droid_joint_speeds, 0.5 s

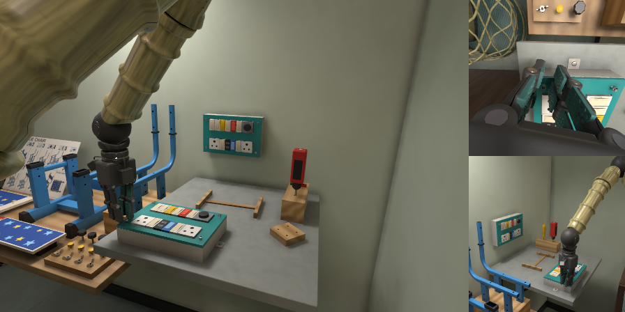R joints 138 19 46 133 -65 -47 0, 486 -15 73, 0 0 -100, 100 -7 0, 18. Torso joints 583. Base. Camera 104 -576 394, 84 48 -25, 50 -87 3

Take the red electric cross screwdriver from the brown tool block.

[0.23, 0.22, 0.25, -0.11, 0.42, -0.42, -0.28, 0.47, 0.000, 0.000, 0.000, 0.000]
